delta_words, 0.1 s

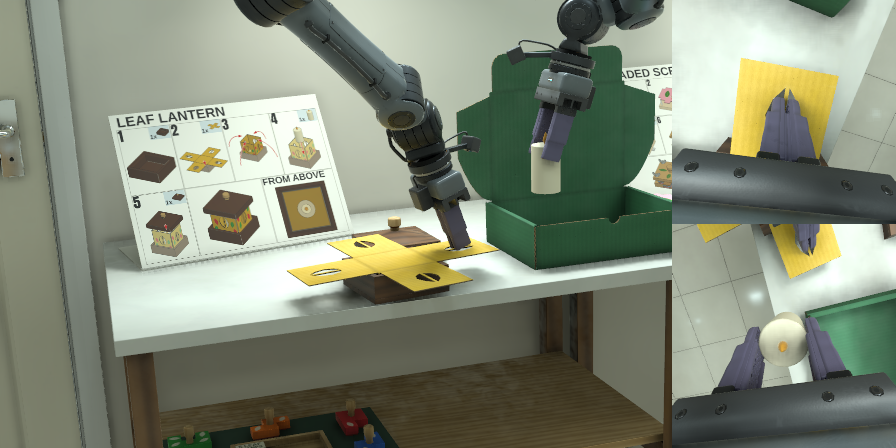R 313 275 1572, -30 95 -5, -18 0 98, 43. L 176 419 1600, 31 94 13, 38 0 -92, 2. Base. Camera 481, -1 23 97, 100 6 0

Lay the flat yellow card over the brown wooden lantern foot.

R right 0 close 10 L down 3 close 2
